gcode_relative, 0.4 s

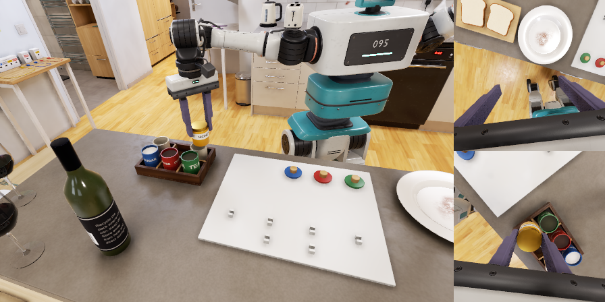R 238 -574 1064, 0 1 -100, 34 -94 -1, 51. L 421 131 1235, 0 0 -100, 0 -100 0, 128. Base. Camera 866 -566 1445, -79 9 -60, 14 99 -5

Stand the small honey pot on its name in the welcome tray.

T1 G91 G1 X-45.1 Y-62.9 Z-30.9 A0.0 B0.0 C0.0 S38.5
